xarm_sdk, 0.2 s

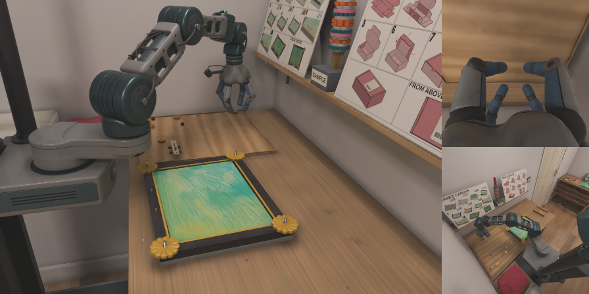R 598 337 95, 6 5 -100, 68 73 8, 52, tips 0 -35 157, 35 0 157, 0 36 157, -36 0 157. Base. Camera 256 -844 520, 21 87 -44, 97 -23 1
arm.set_servo_cartesian([598.4, 337.0, 94.8, 175.4, 0.5, 137.0])
arm.set_gripper_position(278)
arm.move_thumb(0.0, -35.5, 157.2)
arm.move_index(35.2, 0.0, 157.1)
arm.move_middle(0.0, 36.0, 157.2)
arm.move_ring(-36.0, 0.0, 157.1)
base.move(0.0, 0.0, 0.0)

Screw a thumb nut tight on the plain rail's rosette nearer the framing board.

arm.set_servo_cartesian([612.7, 389.7, 94.6, 173.9, 0.9, 137.0])
arm.set_gripper_position(279)
arm.move_thumb(0.0, -35.3, 157.2)
arm.move_index(35.1, 0.0, 157.2)
arm.move_middle(0.0, 36.4, 157.1)
arm.move_ring(-36.1, 0.0, 157.1)
base.move(-0.1, 0.0, 0.0)
